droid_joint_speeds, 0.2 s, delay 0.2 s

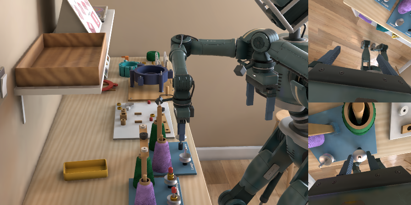R joints 92 25 -102 102 -90 79 -92, 429 -64 71, 0 0 -100, -20 -98 0, 41. L joints 127 71 -92 125 -61 109 -121, 307 286 301, 0 0 -100, 0 -100 0, 110. Torso joints 336. Base. Camera 962 1451 830, -25 -90 -36, -96 27 0

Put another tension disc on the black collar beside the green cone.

[-0.07, -0.02, -0.04, -0.04, -0.07, -0.06, 0.00, 0.70, 0.00, 0.00, 0.00, 0.00, 0.00, 0.00, 0.00, 0.00, 0.000, 0.000, 0.000, 0.00]
